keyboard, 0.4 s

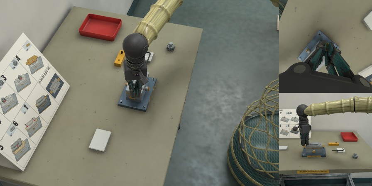R -16 1037 899, -1 100 0, -99 -1 -15, 8. Camera 1132, 0 76 65, 100 0 0

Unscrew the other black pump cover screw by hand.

> d8 w2 q23 x7
